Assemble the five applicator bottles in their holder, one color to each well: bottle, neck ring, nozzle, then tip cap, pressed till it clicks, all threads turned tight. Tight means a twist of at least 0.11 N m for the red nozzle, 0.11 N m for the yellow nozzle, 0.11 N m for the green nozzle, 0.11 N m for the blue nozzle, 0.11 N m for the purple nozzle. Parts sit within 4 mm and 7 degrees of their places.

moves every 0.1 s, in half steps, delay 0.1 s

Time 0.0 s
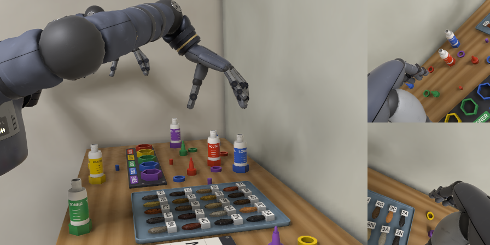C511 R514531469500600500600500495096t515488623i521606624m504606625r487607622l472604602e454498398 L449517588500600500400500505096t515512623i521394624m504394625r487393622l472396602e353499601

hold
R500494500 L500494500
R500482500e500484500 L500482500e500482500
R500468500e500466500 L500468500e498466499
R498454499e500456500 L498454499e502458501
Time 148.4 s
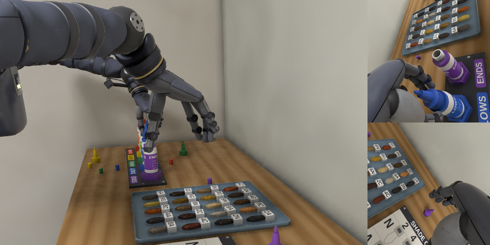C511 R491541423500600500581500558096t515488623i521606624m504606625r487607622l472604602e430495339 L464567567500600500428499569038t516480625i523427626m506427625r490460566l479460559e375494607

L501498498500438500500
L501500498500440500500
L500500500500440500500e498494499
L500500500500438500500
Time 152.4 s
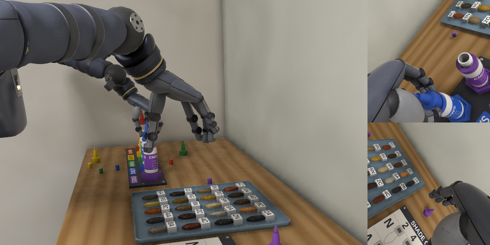C511 R491541423500600500581500558096t515488623i521606624m504606625r487607622l472604602e430496339 L464566567499600500405499532023t516473624i524436625m506434625r490458557l478458551e373491607

L501500503501560498500r500499499e511512500
L500502500501560498500
L498502499500562500500
L500502500500572500500
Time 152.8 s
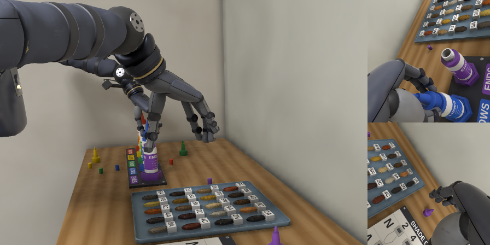C511 R491541423500600500581500558096t515488623i521606624m504606625r487607622l472604602e430496339 L464566567500600500428500569023t516473624i524436625m506434625r490458556l478458551e377493607

L500502500500584500500
L500502500500594500500e574510486
L502502501500602500500
L502500501500606500500
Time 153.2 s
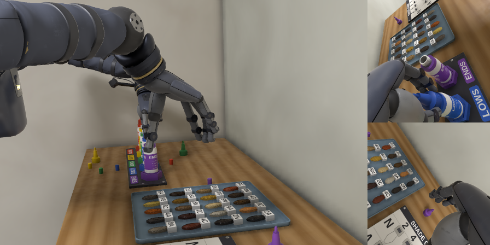C511 R491541423500600500581500558096t515488623i521606624m504606625r487607622l472604602e430496339 L464567567500600500487500599023t516473624i524436625m506434625r490458556l478458551e391496604

L500502500500606500500e591504469
L500502500502606501500
L502500501502606501500
L502500501502598501500e568496462
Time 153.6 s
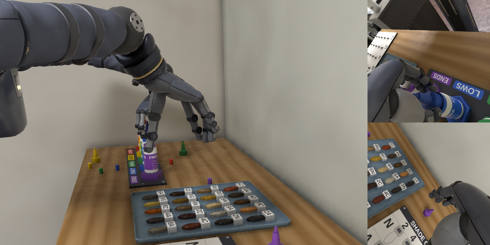C511 R491541423500600500581500558096t515488623i521606624m504606625r487607622l472604602e430496339 L464567567500600499561501579023t516473624i524436625m506434625r490458556l478458551e409497597

L500500500503586499500t500481494r500499500
L499500502503570499500
L499500502502558501500e529492479
L499500502502544501500
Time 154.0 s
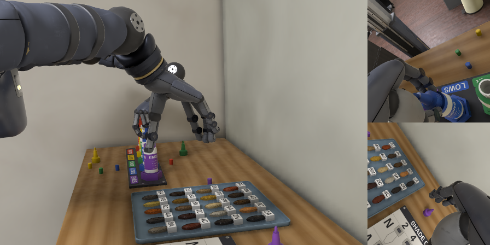C511 R491541423500600500581500558096t515488623i521606624m504606625r487607622l472604602e430496339 L464567567500600499593500537023t518473624i524435625m506435625r490457556l478458551e417496591

L500500500503534499500t496481494m500507497
L500500500501520498500
L501500503500508500500t493481495
hold
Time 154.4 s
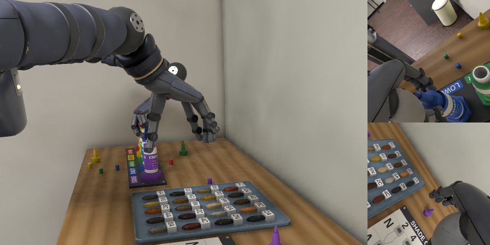C511 R491541423500600500581500558096t515488623i521606624m504606625r487607622l472604602e430495339 L464567567500600500598500521022t520472624i523435626m506435624r490457556l478458551e419495590

hold
L499502502t494484495i499510497m500506498
Lt496493498i500505499m500503499
Lt500501500i500499500m500499500
Lt500502500i500498500m500498500
L500496500t500503500i500497500m500497500
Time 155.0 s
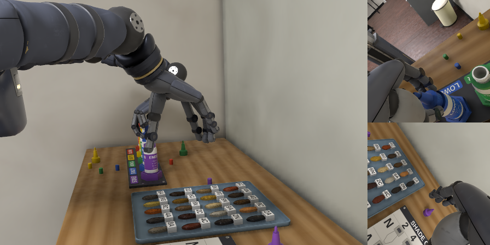C511 R491541423500600500581500558096t515488623i521606624m504606625r487607622l472604602e430495339 L464567567500600500598500521025t520474625i524433626m505434625r490457556l478458551e419495590

L500488500500500500500t499504500i500496500m500496500
L500474496500490500500t498509500i500491500m500490500r500501502l500501501
L501464487500478500500t497510500i500489500m501489501r500500504l500502505
L502464479500474500500t497508500i500492500r500501504l500502504e497484503
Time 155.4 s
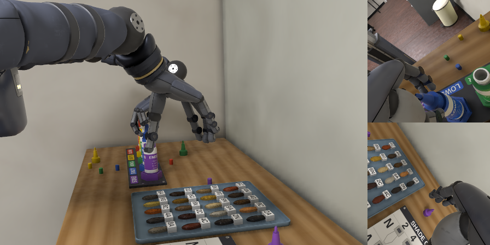C511 R491541423500600500581500558096t515488623i521606624m504606625r487607622l472604602e430495339 L464563566500600500596500526039t519480625i524426626m505427625r490458557l478459551e418494591

L503470469500472500500t497504500r500502506l500500504e497484501
L504480457500472500500m500499500r500502505l501501504e501488498
L504492446500472500500r500500503l501501504
L505502444500472500500r500500502
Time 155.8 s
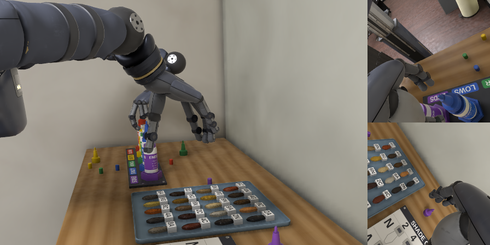C511 R491541423500600500581500558096t515488623i521606624m504606625r487607622l472604602e430496339 L465558559500600500589500546050t516486625i524421626m506421626r490460564l478461557e418491591

L505508448500474500500r500500502l500500502
L502508468498484499500
hold
L500500500
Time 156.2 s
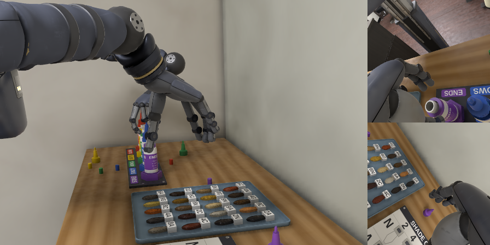C511 R491541423500600500581500558096t515488623i521606624m504606625r487607622l472604602e430496339 L465559550500600500581500559050t515486625i524421626m506421626r490459566l478461560e418493590

hold
B500500499
B502500492
B505500479
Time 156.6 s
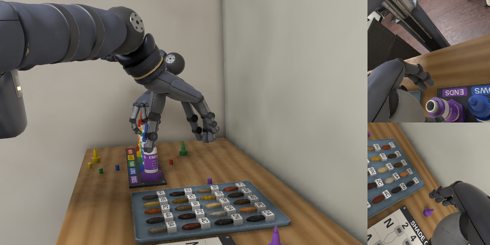C511 R491541422500600500582500558096t515488623i521606624m504606625r487607622l472604602e429496339 L466559549500600500581500558050t515486625i524421626m506421626r490459566l478461560e419493590

R501500498 L503500499 B508500463
B511499449
B514499438
R500502496 L501500496 B515499432
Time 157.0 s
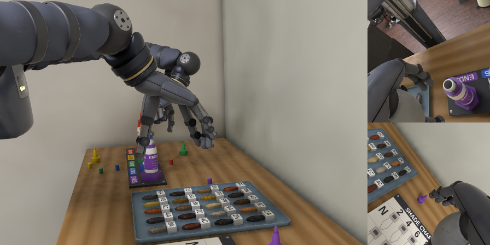C511 R488541407500600500589500546096t515488623i521606624m504606625r487607622l472604602e415496333 L482559536500600500589500546050t515486625i524421626m506421626r490459566l478461560e441493583

B516499429
B516499428
B515499431
B513499438
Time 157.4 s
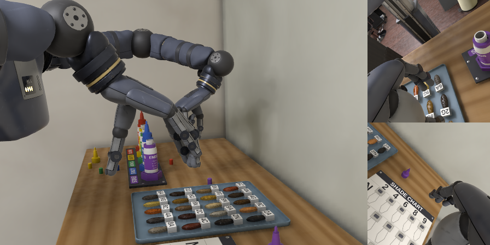C511 R479541384500600500597500526096t515488623i521606624m504606625r487607622l472604602e392496328 L501559512500600500597500526050t515486625i524421626m506421626r490459566l478461560e471493567

B512499449
R499498502 B509499462
B505500477
L499500504500500500500
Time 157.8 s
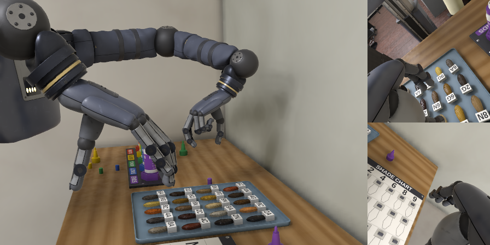C511 R472541372500600500599500514096t515488623i521606624m504606625r487607622l472604602e379496327 L509559496500600500599500514050t515486625i524421626m506421626r490459566l478461560e486493554

R500498504 L498498506
hold
L499500502
hold
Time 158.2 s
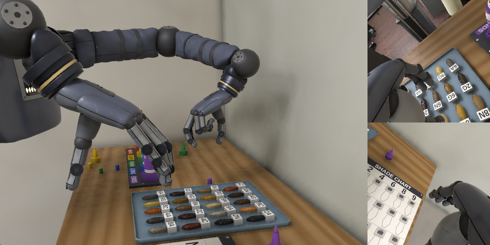C511 R472541373500600500599500514096t515488623i521606624m504606625r487607622l472604602e380496327 L509559497500600500599500514050t515486625i524421626m506421626r490459566l478461560e486493555

hold
hold
hold
L511508472500478500500
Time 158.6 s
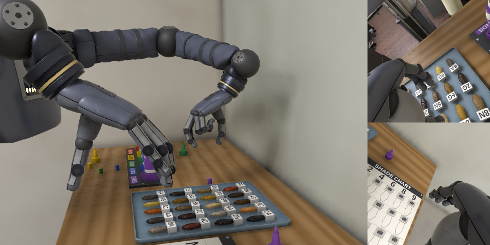C511 R472541373500600500599500514096t515488623i521606624m504606625r487607622l472604602e380496327 L509559497500600500599500514050t515486625i524421626m506421626r490459566l478461560e486493555

L522516442500454500500
L530522422500444500500
L534524412500444500500e518516460
L533524410500446500500e515510456
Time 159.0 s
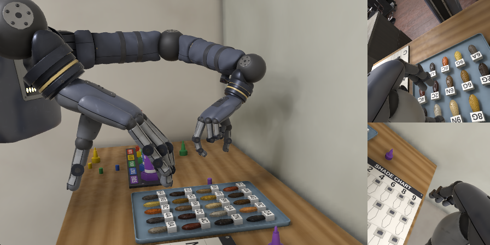C511 R473541373500600500599500514096t515488623i521606624m504606625r487607622l472604602e380496327 L515563482500600500587500549050t515486625i524421626m506421626r490459566l478461560e489497548

L533524410499446497500e515512455
L534524408499444497500e512518458
L534524408498444499500e510518457
L535524409498444499500e509514454
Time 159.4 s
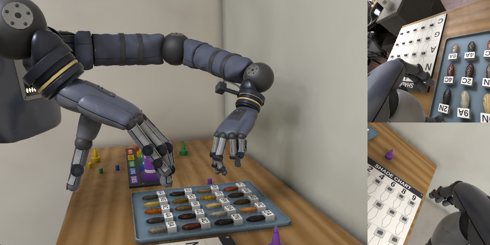C511 R472541373500600500599500514096t515488623i521606624m504606625r487607622l472604602e380497327 L522568462500600501561500580050t515486625i524421626m506421626r490459566l478461560e492500538

L535524409498444499500e509508450
L533526410499444497500e508504447
L533526410501444498500
L533524410501444498500
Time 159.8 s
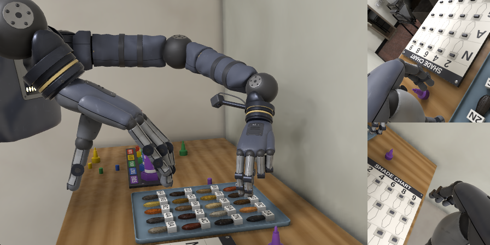C511 R472541373500600500599500514096t515488623i521606624m504606625r487607622l472604602e380496327 L529574443499600501523499597050t515486625i524421626m506421626r490459566l478461560e494501525

L534524412499444497500
L530520422499446497500e497488435
L523516436499450497500e499482437
L514508463499468497500e498484461
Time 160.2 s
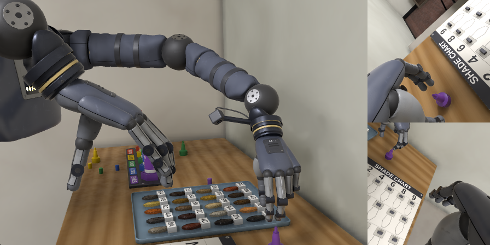C511 R472541373500600500599500514096t515488623i521606624m504606625r487607622l472604602e380496327 L536578426499600501484499599050t515486625i524421626m506421626r490459566l478461560e493500511

L505504487
hold
L501500503500498500500
hold
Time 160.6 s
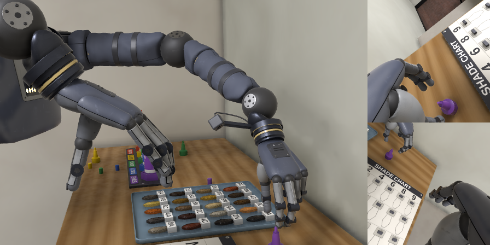C511 R472541373500600500599500514096t515488623i521606624m504606625r487607622l472604602e380496327 L536579425500600500478500598050t515486625i524421626m506421626r490459566l478461560e493499509

hold
L498542499t500495500i500505500m500505500
L500580500
L502580501t500495500i500506500m500505500
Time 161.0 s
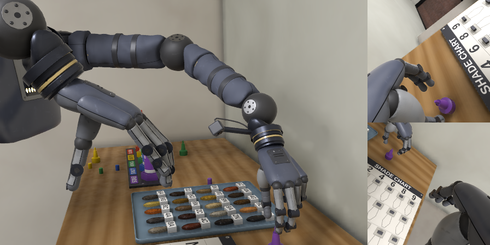C511 R472541373500600500599500514096t515488623i521606624m504606625r487607622l472604602e380496327 L536587424499600500478500598044t515483625i524424626m506425626r490459566l478461560e493506507

L502552501t500495500i500506500m500506500
L500530500t499495500i500506500m500506500
L497518501t499496500i500507500m500506500
Lt500495500i500507500m500506500
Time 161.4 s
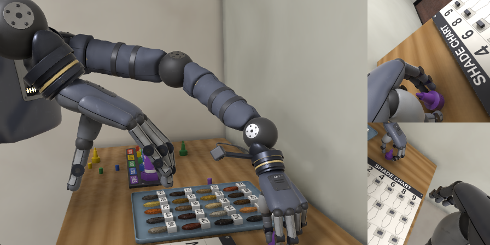C511 R472541373500600500599500514096t515488623i521606624m504606625r487607622l472604602e380496327 L536595425500600500478500598031t515478625i524431626m506431626r490459566l478461560e491513506

L500502500t500495500i500507500m500506500
Lt500494500i500507500m500506500
Lt500495499i500503499m500502499
Lt501486496i499506497m500505497r500500498l501500498
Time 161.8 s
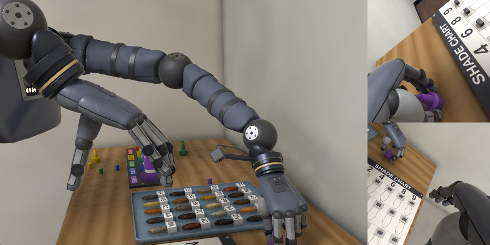C511 R472541373500600500599500514096t515488623i521606624m504606625r487607622l472604602e380496327 L536596425500600500478500598025t515476625i524437626m506436626r490459566l478461560e491513506

Lt502477493i498510496m500509496r500500497l501500497
L500496500500496500500t503476492i498512496m500511495
L494476504501478498500i498513496m499512495r500500497l501500497e509436504
L487456510501458498500r500500497e512378492
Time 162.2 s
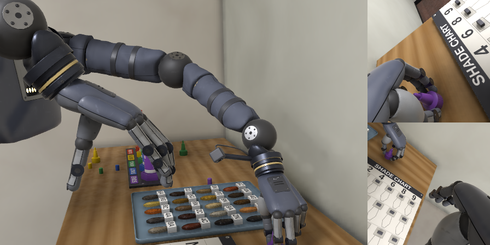C511 R473541373500600500599500514096t515488623i521606624m504606625r487607622l472604602e380496327 L536594425500600501472500596022t515473624i524437625m506436625r490459563l479461557e492508506

L483458515500458500500l500500498
L483474517499470502500r500500497l500500498
L490480515500478500500e490436477
L490484515500482500500t502477493r500499497l500499498e490450481
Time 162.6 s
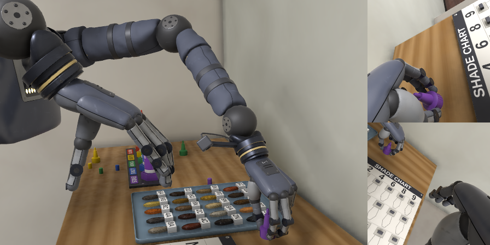C511 R472541373500600500599500514096t515488623i521606624m504606625r487607622l472604602e380497327 L533587428501600500449500586022t515473624i524437625m505436625r490460559l479461554e491487501

L486484514501484503500e493462491
L484484513501484503500e495470502
L485482511500482500500r499499498l500499499e498476512
L485482511500482500500e502484522
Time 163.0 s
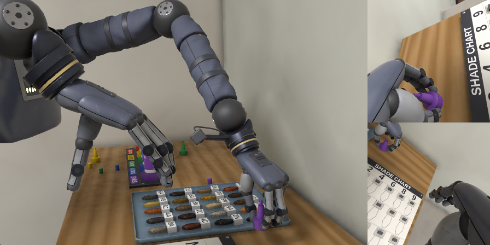C511 R472541373500600500599500514096t515488623i521606624m504606625r487607622l472604602e380496327 L530583431500600501439499580022t515473624i524437625m505436625r490459557l479460552e490479501

L471472525499466502500
L455456545499448502500r500499499l500499499e516508598
L446444556499438497500e510512601
L441444559501434498500e502500567
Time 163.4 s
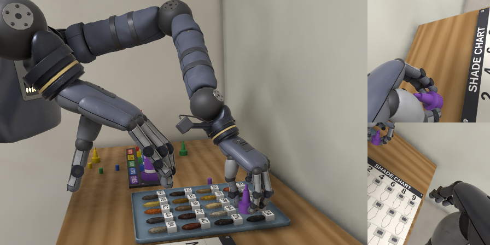C511 R473541373500600500599500514096t515488623i521606624m504606625r487607622l472604602e380496327 L521575439500600500416500555022t515473624i524437625m505436625r490457556l478458551e492480518

L439448558500434500500e495482535
L438452555502436501500e492470514
L437456557502436501500e492468503
L436460559503434503500e493468497
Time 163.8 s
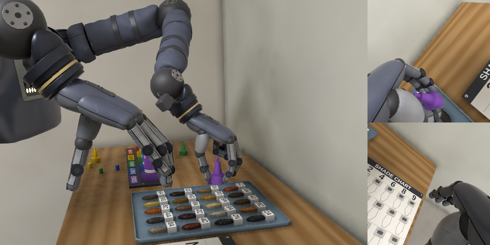C511 R472541373500600500599500514096t515488623i521606624m504606625r487607622l472604602e380496327 L508564451501600499400501510022t515473624i524437625m505436625r490457556l478458551e491475524

L442466557503434503500e494476489
L450472547504436501500e496484481
L469482529504456501500e498490484
L487494510
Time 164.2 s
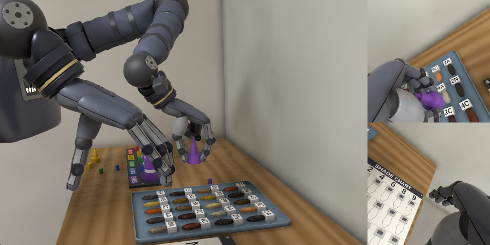C511 R472541373500600500599500514096t515488623i521606624m504606625r487607622l472604602e380496327 L498557461501600500405501468022t515473624i524437625m505436625r490457556l478458551e490471522

L497502501501496503500
hold
L499502502
B500500504
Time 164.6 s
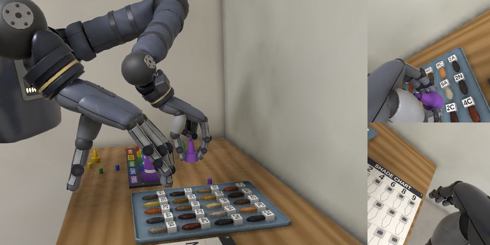C511 R472541373500600500599500514096t515488623i521606624m504606625r487607622l472604602e380496327 L498557461500600500406500466022t515473624i524437625m505436625r490457556l478458551e490471521

B500500514
B500500526
B500500537
R502500505 L500500504 B500500547
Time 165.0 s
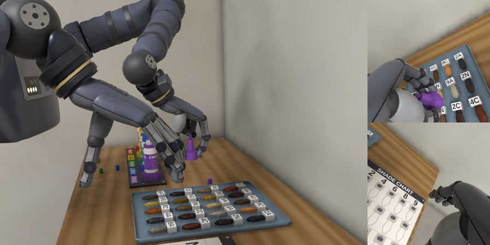C511 R478541379500600500598500520096t515488623i521606624m504606625r487607622l472604602e389496327 L498558469500600500408500460022t515473624i524437625m505436625r490457556l478458551e486471528

L500500504 B500500556
R501500503 B500500563
L499500502 B500500569
B500500574
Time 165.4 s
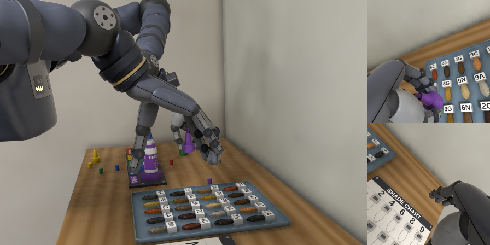C511 R493541398500600500592500538096t515488623i521606624m504606625r487607622l472604602e415496330 L496558490500600500417500444022t515473624i524437625m505436625r490457556l478458551e473471546

R499498502 B500500578
L499500502 B500500579
B500500579
B500500577
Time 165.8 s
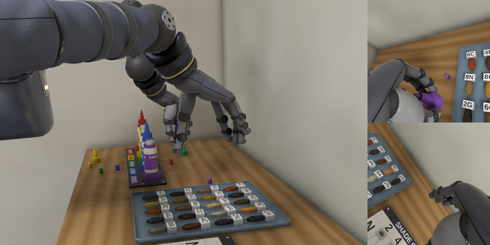C511 R507541426500600500581500559096t515488623i521606624m504606625r487607622l472604602e447496341 L488558515500600500433500426022t515473624i524437625m505436625r490457556l478458551e452471565

B500500574
B500500569
B499500562
B499500553
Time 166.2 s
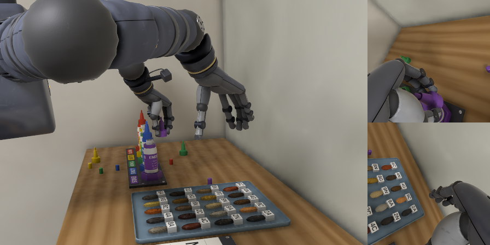C511 R513541452500600500567500574096t515488623i521606624m504606625r487607622l472604602e471496357 L475558536500600500450500414022t515473624i524437625m505436625r490457556l478458551e430471577

R499500497 Lt501477493i497514496m501511496 B500500544
B500500534
L503500499 B500500523
R501500498 B500500512
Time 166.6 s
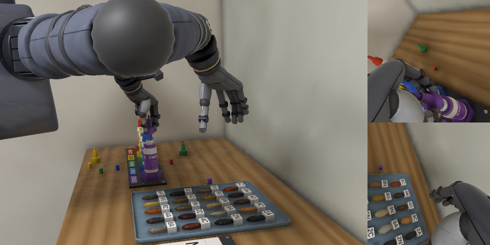C511 R513541465500600500559500581096t515488623i521606624m504606625r487607622l472604602e483496367 L467558545500600500459500409022t514474624i524437626m507436625r490457556l478458551e418471581

R500500496 L501500496
hold
hold
Lt504477492
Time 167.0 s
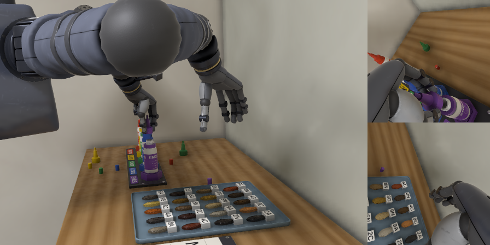C511 R513541466500600500558500581096t515488623i521606624m504606625r487607622l472604602e483496367 L467558545500600500460500408022t514474624i524437626m507436625r490457556l478458551e417471581

hold
hold
hold
hold
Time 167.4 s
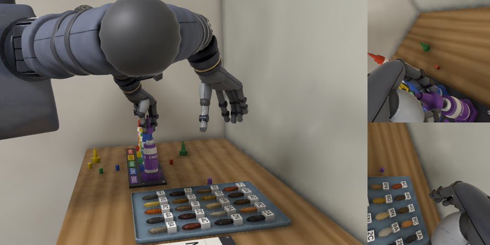C511 R513541466500600500558500581096t515488623i521606624m504606625r487607622l472604602e483496367 L467558545500600500460500408022t515474624i524437626m507436625r490457556l478458551e417471581

L500502500
L502508501
L502512501
L503512499
L503510499
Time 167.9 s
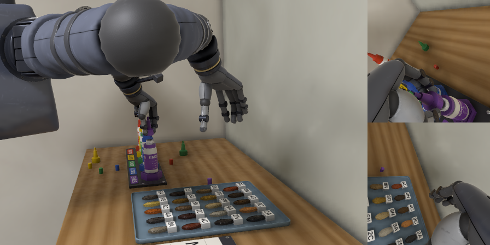C511 R513541466500600500558500581096t515488623i521606624m504606625r487607622l472604602e483496367 L467560545500600500460500408022t515474624i524437626m507436625r490457556l478458551e418473580

L503510499
L500512500e502518505
L500512500e502522507
L502510501t504477493m499511495e503520503
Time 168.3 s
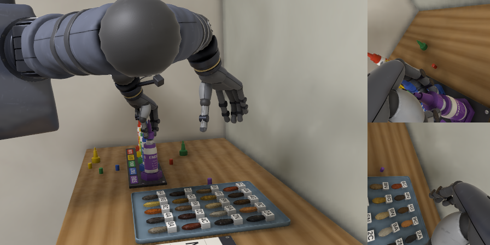C511 R513541466500600500558500581096t515488623i521606624m504606625r487607622l472604602e483496367 L468562545500600500460500408022t515474624i524437626m507436625r490457556l478458551e419476581

L502510501e500514504
L500510500e501514503
L498512499e500512504
L498510499e500512504
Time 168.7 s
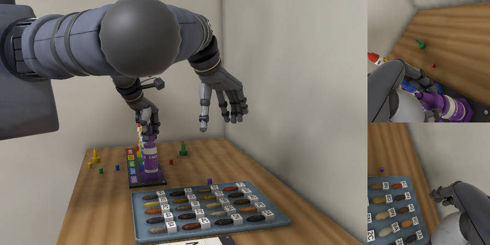C511 R513541466500600500558500581096t515488623i521606624m504606625r487607622l472604602e483497367 L468565545500600500460500408022t516474624i524437626m507436625r490457556l478458551e419479582

hold
hold
hold
Lt502478493i498513495m499509496e498514506
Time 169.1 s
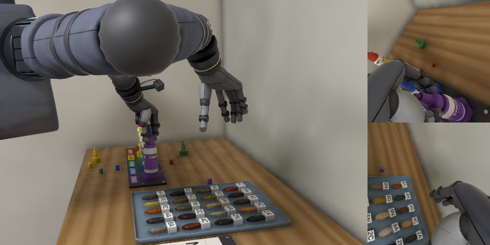C511 R513541466500600500558500581096t515488623i521606624m504606625r487607622l472604602e483496367 L468565545500600500460500408022t516474624i524437626m507437625r490457556l478458551e419480582

Le490544520
Lt501479494m500509497e486568525
Li498512496e485574522
Lm500508497e481578521
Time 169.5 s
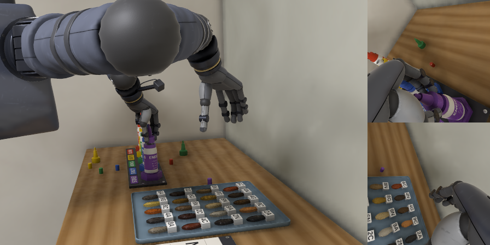C511 R513541466500600500558500581096t515488623i521606624m504606625r487607622l472604602e483496367 L468565545500600500460500408022t516474624i524438625m507436625r490457556l478458551e417492586

L500502500e482582514
Lt502479495e481580510
L502502501500520500500
L499502502500558500500
